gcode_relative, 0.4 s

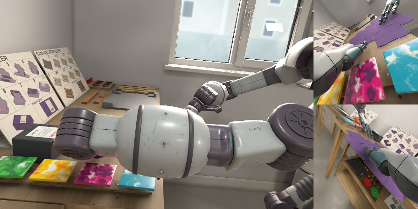R 679 -47 800, 18 14 -97, 83 51 23, 35, tips 73 128 92, 37 177 120, 11 189 125. L 942 299 825, 3 -14 -99, -17 97 -14, 32, tips 73 -128 92, 37 -171 127, 6 -190 126. Base. Camera 798 867 1227, -2 -96 -28, -99 -1 10

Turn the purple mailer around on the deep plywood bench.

T1 G91 G1 X-2.4 Y-0.3 Z18.4 A0.0 B0.0 C0.0 S32.0
T1 M100 (middle) -3.9 1.5 -1.5
T2 G91 G1 X0.0 Y0.0 Z0.0 A0.0 B0.0 C0.0 S33.6
T2 M100 (index) 0.6 -4.1 -4.9
